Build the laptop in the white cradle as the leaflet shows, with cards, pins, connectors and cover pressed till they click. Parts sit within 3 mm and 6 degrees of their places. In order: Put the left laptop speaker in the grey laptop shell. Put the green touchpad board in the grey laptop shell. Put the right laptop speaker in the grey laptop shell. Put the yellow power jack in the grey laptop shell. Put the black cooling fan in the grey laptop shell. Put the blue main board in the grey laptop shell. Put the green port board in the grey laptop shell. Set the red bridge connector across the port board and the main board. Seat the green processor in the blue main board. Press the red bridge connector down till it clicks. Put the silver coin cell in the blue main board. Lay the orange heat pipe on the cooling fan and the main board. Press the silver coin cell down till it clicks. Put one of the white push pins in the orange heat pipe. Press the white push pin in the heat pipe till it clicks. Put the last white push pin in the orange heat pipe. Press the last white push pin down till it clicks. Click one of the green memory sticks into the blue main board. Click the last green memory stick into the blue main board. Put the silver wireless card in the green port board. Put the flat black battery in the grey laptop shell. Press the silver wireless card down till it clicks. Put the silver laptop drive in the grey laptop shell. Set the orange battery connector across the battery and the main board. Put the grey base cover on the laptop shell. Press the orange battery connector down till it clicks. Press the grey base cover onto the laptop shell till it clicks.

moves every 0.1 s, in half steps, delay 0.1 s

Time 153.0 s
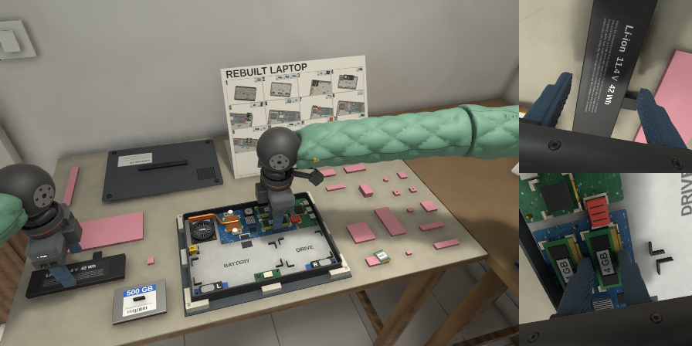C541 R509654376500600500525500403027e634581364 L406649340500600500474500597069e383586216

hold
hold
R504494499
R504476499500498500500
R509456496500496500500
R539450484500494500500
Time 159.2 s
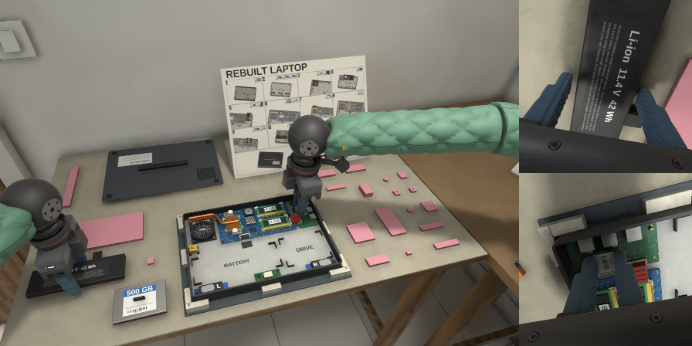C541 R525654387500600500525500403019e649581363 L406657340500600500474500597069e383588216

hold
hold
hold
L500496498
hold
L501496498
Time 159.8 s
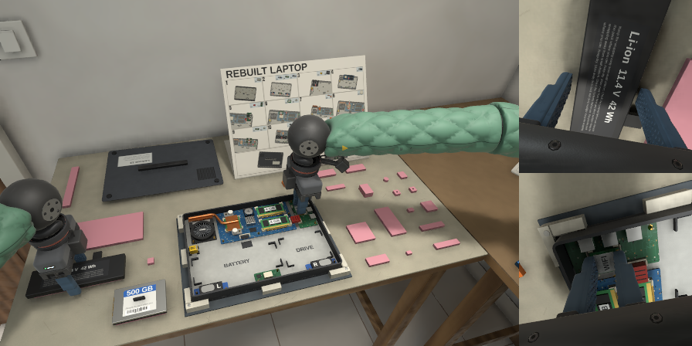C541 R525654387500600500525500403019e649581363 L405657340500600500474500597069e383589216

hold
hold
R501504498500500500510 L502496500500498500480
R501504498500500500504
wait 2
R504502499
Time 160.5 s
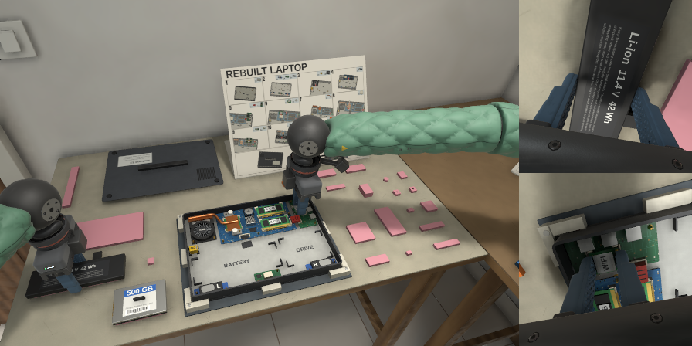C541 R525654387500600500525500403023e648581363 L405657340500600500474500596058e383589216

hold
hold
R503496497
R503488497
R501486498
R501490498
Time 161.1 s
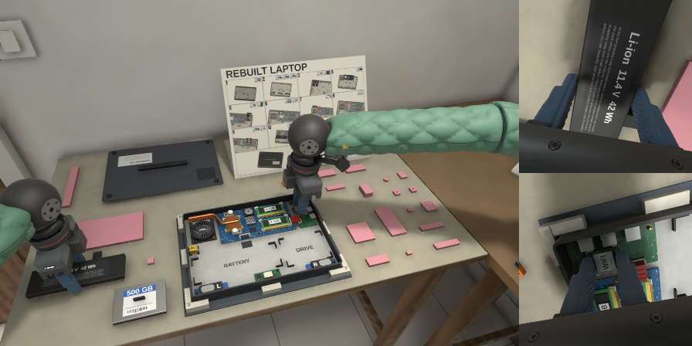C541 R525653387500600500525500403023e649581363 L405657340500600500474500596058e383589216

hold
R503496497500500500484
hold
R502496500
hold
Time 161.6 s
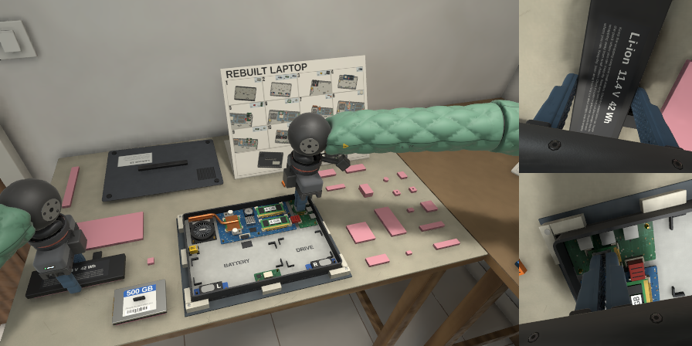C541 R525653387500600500525500403004e649580363 L405657340500600500474500596058e383589216

hold
hold
R501508498
R501520498
R504524499
R504528499
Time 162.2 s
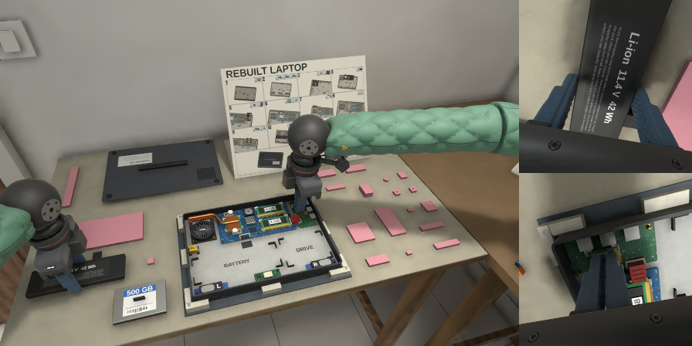C541 R525654387500600500525500403004e649581363 L405657340500600500474500596058e383589216

R504530499 L502496500
R504528499
R504516499
R504504499
R504500499
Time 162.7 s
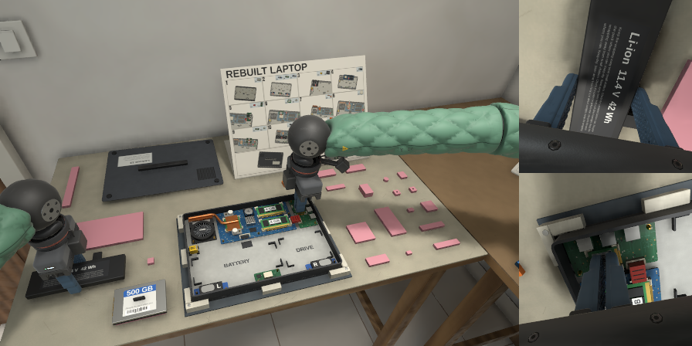C541 R525654387500600500525500403004e648582363 L405657340500600500474500596058e383589216

hold
hold
R504490499 L503474497
R504476499500498500500 L510450498
R507462504500484502500 L533436502
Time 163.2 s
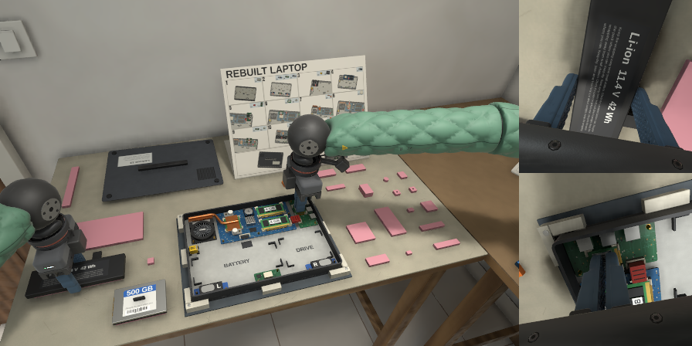C541 R525653387500600500525500403004e649581363 L405655340500600500474500596058e383588215

R513456511500468502500 L563434503e506480533
R522460523500450500500 L591454508e509478545
R532466535500434500527e504496499 L608474510
R536476542500426500500 L616490510
R536476542500426500500 L618492511
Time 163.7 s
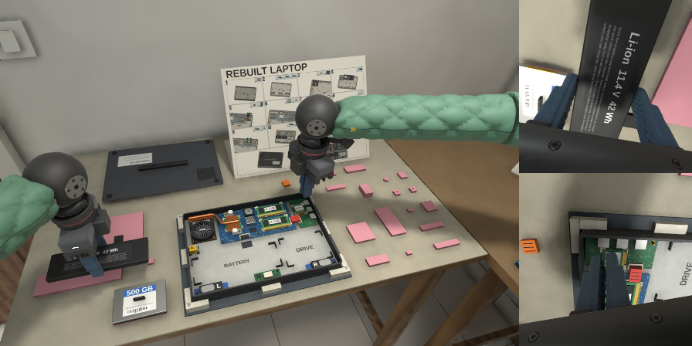C541 R530643394499600500564500423012e654578362 L427644342500600500474500596058e385583224

R535482541502428500500 L616498510
R536482544502426500500 L618496509500502500500e521494575
R536484542500426500500 L614496510e524492577
R536484542500426500500 L616496511e527494580
R535486539500426500500 L616498510e532494583
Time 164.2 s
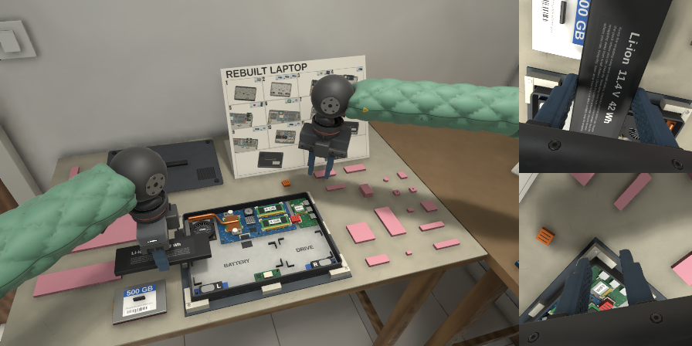C541 R540639407500600500599500488031e659578361 L461644346500600500474500597058e390581242

R532486535502428500500 L615498508e536494586
R523488527502442501500 L603500509e534498578
R517490518500458500500 L593508507e536506575
R510494508500478500500 L563518504e527512555
R502496501 L535524501e517512535
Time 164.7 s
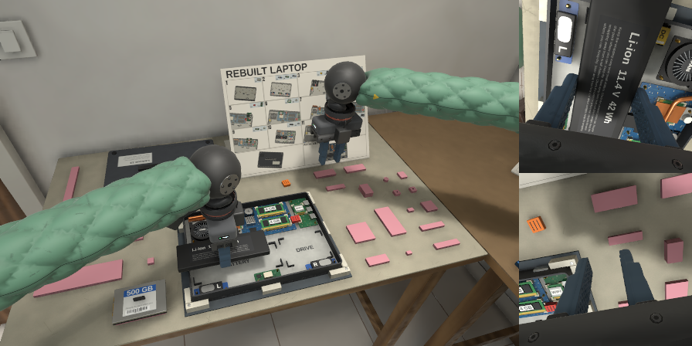C541 R545637414500600500594500534031e661579361 L485646349500600500474500597058e398579259

L514516498
hold
hold
hold
L500506500500498500500
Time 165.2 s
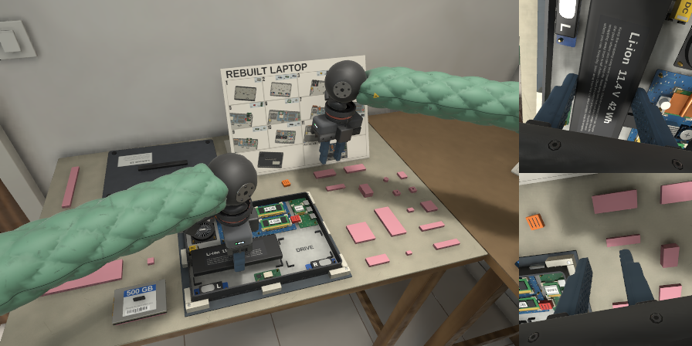C541 R545637414499600500594501535031e661579361 L488649349500600500474500597058e399580261

L500514500
L500518500
L500516500
L502510500
L503506497
